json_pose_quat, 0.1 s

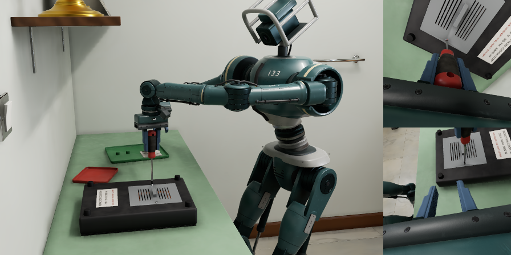R 446 -218 230, 20 74 -64, 97 -25 2, 36. L 552 -80 209, 2 0 -100, 100 -8 2, 31. Base. Camera 1179 1267 659, -49 -83 -25, -86 51 -1
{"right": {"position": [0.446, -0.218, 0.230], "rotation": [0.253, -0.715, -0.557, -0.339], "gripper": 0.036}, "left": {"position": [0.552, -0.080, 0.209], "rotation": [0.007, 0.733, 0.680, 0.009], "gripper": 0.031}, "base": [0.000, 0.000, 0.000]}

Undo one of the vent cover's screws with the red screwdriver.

{"right": {"position": [0.447, -0.218, 0.230]}, "left": {"position": [0.552, -0.079, 0.205], "rotation": [0.005, 0.730, 0.683, 0.008], "gripper": 0.000}}
